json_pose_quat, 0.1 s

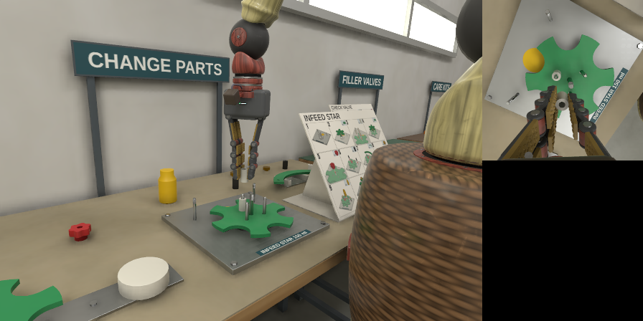R 443 -57 965, 1 -1 -100, -100 -8 -1, 15. Base. Camera 182 525 1140, 41 -88 -23, -90 -43 2
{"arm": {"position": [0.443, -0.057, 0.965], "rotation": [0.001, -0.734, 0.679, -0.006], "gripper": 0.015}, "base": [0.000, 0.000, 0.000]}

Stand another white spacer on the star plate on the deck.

{"arm": {"position": [0.426, -0.034, 0.944], "rotation": [0.001, -0.737, 0.676, -0.001], "gripper": 0.009}}
